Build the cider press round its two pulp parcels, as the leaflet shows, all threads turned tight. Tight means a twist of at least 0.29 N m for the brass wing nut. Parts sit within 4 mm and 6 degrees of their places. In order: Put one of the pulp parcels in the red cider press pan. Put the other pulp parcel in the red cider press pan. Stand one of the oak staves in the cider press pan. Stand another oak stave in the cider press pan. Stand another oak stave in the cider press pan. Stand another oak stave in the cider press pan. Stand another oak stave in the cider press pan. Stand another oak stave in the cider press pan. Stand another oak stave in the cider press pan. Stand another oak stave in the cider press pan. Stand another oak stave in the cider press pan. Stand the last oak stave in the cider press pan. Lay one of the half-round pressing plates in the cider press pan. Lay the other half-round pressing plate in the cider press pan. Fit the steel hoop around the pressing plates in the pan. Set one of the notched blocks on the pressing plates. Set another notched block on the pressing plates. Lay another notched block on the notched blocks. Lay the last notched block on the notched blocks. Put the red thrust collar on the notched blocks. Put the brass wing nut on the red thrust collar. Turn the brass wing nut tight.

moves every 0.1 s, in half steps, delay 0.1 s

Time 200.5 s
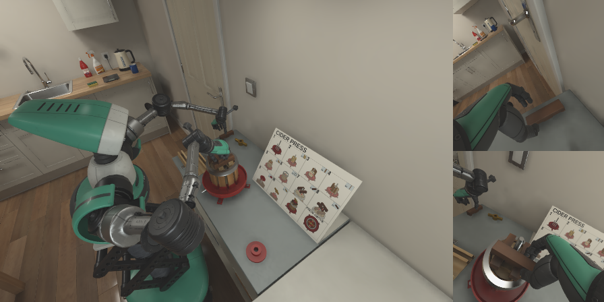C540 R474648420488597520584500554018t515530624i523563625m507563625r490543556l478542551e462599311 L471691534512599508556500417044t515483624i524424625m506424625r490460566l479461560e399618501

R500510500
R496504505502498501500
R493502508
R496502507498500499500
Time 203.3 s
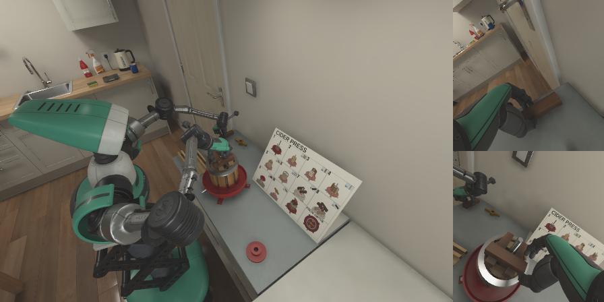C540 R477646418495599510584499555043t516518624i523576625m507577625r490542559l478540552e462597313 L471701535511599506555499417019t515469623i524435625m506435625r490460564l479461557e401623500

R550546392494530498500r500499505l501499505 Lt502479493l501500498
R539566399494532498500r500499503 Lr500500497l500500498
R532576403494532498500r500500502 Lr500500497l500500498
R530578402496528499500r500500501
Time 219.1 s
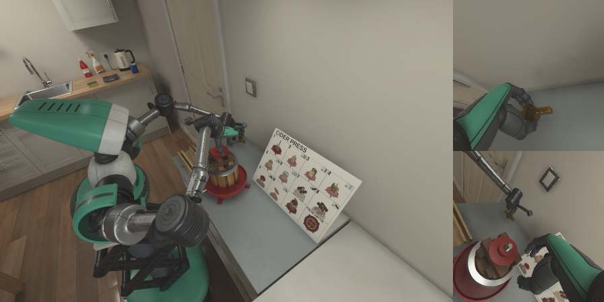C540 R486637418501600500554499584048t515515624i524578625m506578625r490541565l478539559e464600315 L496689507501600499450499414028t515474624i523431625m506432625r490459557l478459552e404616497

R569524389499524502500r500500501e472530420 L465410410500564500500t501478493r500499499l500499499e437458529
R569526389499526502500e472532429 L465410410499562502500e441468522
R571526390500524500500e468532434 L467410410499562502500e449470516
R571524390498520499500 L469408409499562502500
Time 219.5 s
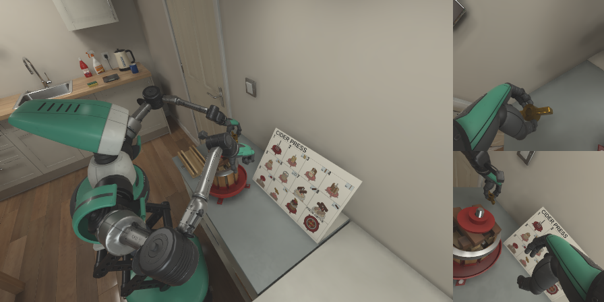C540 R498641399500600501566500575048t515515624i524578625m506578625r490541566l478539560e459606299 L490674492501600499421500438028t515474624i523431625m506432625r490458556l478458551e391607503

R563522402498514499500 L470406407498558501500
R551516421498510499500 L472404408498550501500
R532510449500506500500 L473404410498544501500e487472494
R515504477 L475404411500542500500e497470489
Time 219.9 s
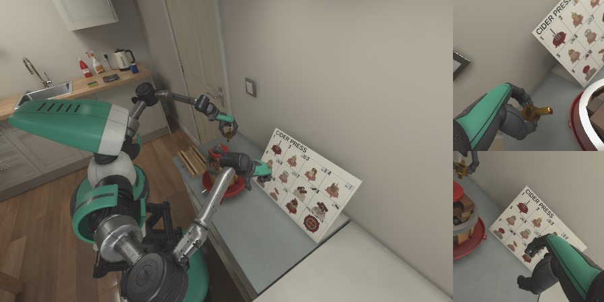C540 R512646378500600500574500567048t515515624i524578625m506578625r490541566l478539560e453612289 L484653471500600499403500476028t515474624i523431625m506431625r490458556l478458551e384603504

L475402409500542500500e500470487
L477404409498544499500e505468483
L478408408498546501500
R498498499 L478414401498552501500
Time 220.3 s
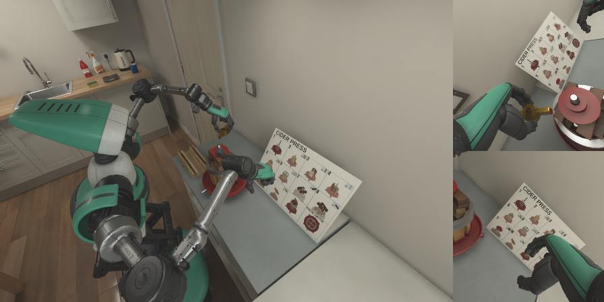C540 R513647376500600500574500567048t515515624i524578625m506578625r490541566l478539560e452613287 L479635454501600499400501505028t514474624i523431625m506431625r490458556l478458551e384597502

L476440399498550499500
L479482406498542499500
L482520428500528500500e519500491
L491538462e509502497
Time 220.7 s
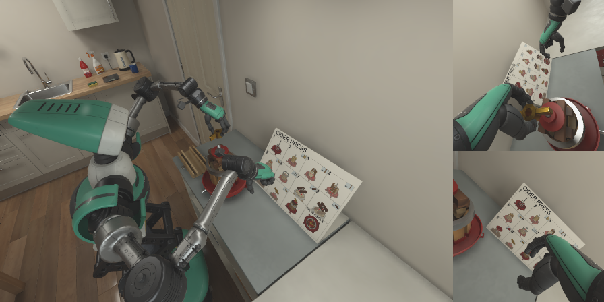C540 R513647376500600500574500567048t515515624i524578625m506578625r490541566l478539560e452613287 L475626437501600499406501533028t514474624i523431625m506431625r490458556l478458551e388593498

L496532486498504499500
L498518499
hold
hold
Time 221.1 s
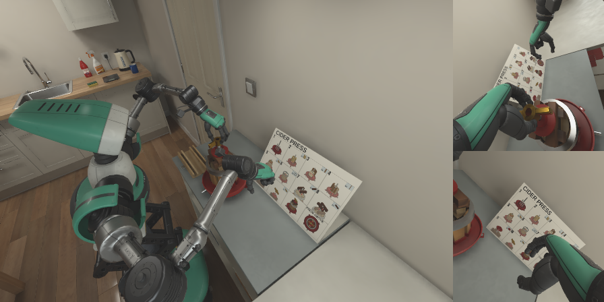C540 R513647376500600500574500567048t515515624i524578625m506578625r490541566l478539560e452613287 L474632432501600498408501539028t514474624i523431625m506431625r490458556l478458551e390594498

hold
hold
L501502498501504498500
L501506496501508498500
L501508496
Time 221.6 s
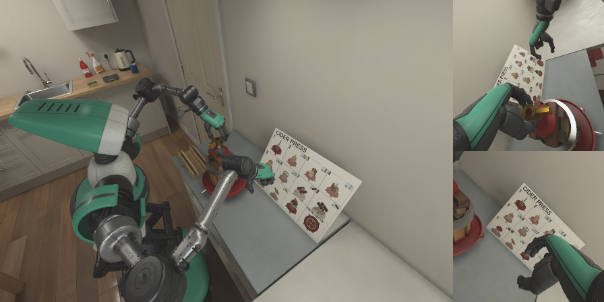C540 R513647376500600500574500567048t515515624i524578625m506578625r490541566l478539560e452613287 L474632431501600498409502541028t514474624i523431625m506431625r490458556l478458551e390595498

L501508498
L500510500
L498510501
L498498499
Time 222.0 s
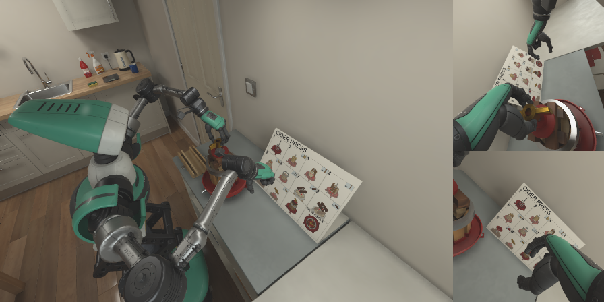C540 R513646376500600500574500567048t515515624i524578625m506578625r490541566l478539560e452613287 L475634431502600498410502543028t514474624i523431625m506431625r490458556l478458551e390596498

L498496501
hold
L499498502
hold
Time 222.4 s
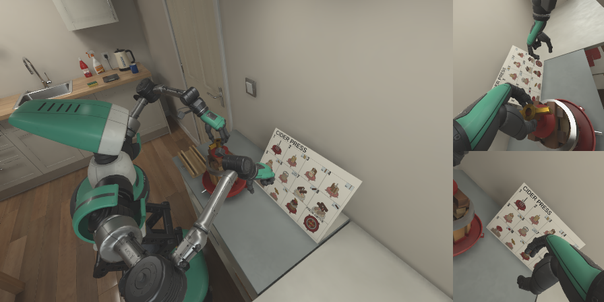C540 R513647376500600500574500567048t515515624i524578625m506578625r490541566l478539560e452613287 L474634431501600498409502542028t514474624i523430625m506431625r490458556l478458551e390596498

hold
L499492502501502498500
L499486502
L499486502
L498492499
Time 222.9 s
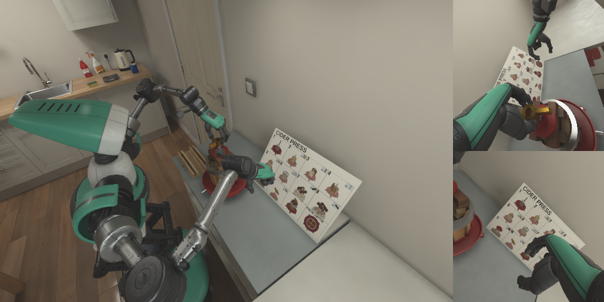C540 R513647376500600500574500567048t515515624i524578625m506578625r490541566l478539560e452613287 L475633432502600499410502543028t514474624i523430625m506431625r490458556l478458551e390596498

hold
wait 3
L498502501501500498500
L497506503
L497510503
